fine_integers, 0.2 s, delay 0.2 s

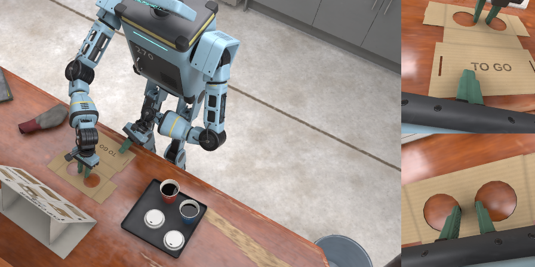R 565 -22 14, 29 0 -96, 0 -100 0, 28. L 378 35 17, 80 -17 -58, -21 -98 0, 0. Base. Camera 1171 820 1676, -53 -27 -80, -56 83 9
56465,-2210,1438,31062,-72,4650,2812,37753,3515,1708,26924,-2773,13892,0,0,0,0

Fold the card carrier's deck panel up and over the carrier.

56200,-2230,2701,30583,-69,6909,2459,37684,3764,636,27191,-2812,13548,0,-1,3,0
